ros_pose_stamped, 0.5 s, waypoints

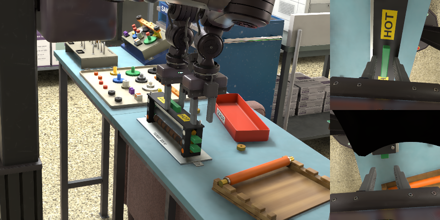R 354 -174 137, 0 0 -100, 100 -1 0, 38. L 356 -5 114, 0 0 -100, -100 0 0, 34. Base. Camera -332 -1357 706, 41 83 -37, 91 -41 6
right_pose: {position: {x: 0.3544, y: -0.1745, z: 0.1374}, orientation: {x: 0.710, y: 0.704, z: 0.001, w: 0.000}}
right_gripper: {position: 0.0380}
left_pose: {position: {x: 0.3560, y: -0.0050, z: 0.1135}, orientation: {x: -0.706, y: 0.708, z: 0.001, w: 0.000}}
left_gripper: {position: 0.0340}
base: {forward: 0.0000, left: 0.0000, turn_left: 0.000}

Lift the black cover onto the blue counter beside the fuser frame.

right_pose: {position: {x: 0.3547, y: -0.1745, z: 0.1374}, orientation: {x: 0.710, y: 0.704, z: 0.001, w: 0.001}}
left_pose: {position: {x: 0.3562, y: -0.0053, z: 0.1137}, orientation: {x: -0.706, y: 0.708, z: 0.002, w: 0.000}}
left_gripper: {position: 0.0060}
